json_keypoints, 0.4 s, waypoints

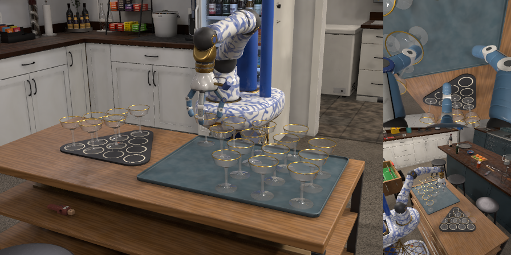R 591 172 187, 0 -2 -100, 74 -67 2, 90, tips 0 -53 146, 46 26 146, -46 26 147. Base. Camera 1925 849 633, -84 -45 -31, -47 88 -2
{"arm": {"points": [591.1, 174.3, 307.3, 550.7, 208.4, 186.5, 631.9, 134.7, 188.3], "thumb": [0.0, -53.2, 146.3], "index": [45.5, 26.1, 146.4], "middle": [-46.1, 26.1, 146.5]}, "base": [0.0, 0.0, 0.000]}

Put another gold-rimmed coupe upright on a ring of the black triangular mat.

{"arm": {"points": [597.3, 272.2, 296.9, 554.4, 304.6, 176.2, 641.7, 237.4, 177.5], "thumb": [0.0, -53.6, 146.3], "index": [45.6, 26.6, 146.4], "middle": [-46.7, 26.2, 146.5]}, "base": [0.4, -0.1, 0.000]}
